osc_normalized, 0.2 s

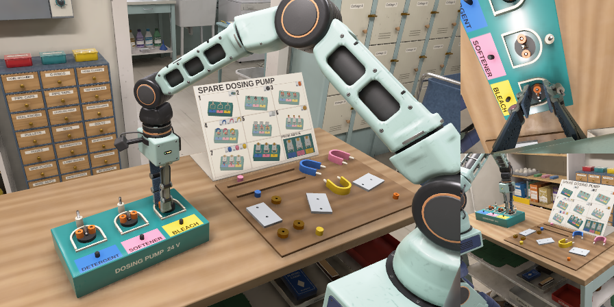R 553 283 93, 0 0 -100, 99 14 0, 28. Base. Camera -208 512 635, 78 -43 -46, -47 -88 3

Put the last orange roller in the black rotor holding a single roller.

[-0.011, -0.030, 0.187, -0.001, -0.001, -0.028, 0.51, 0.000, 0.000, 0.000]
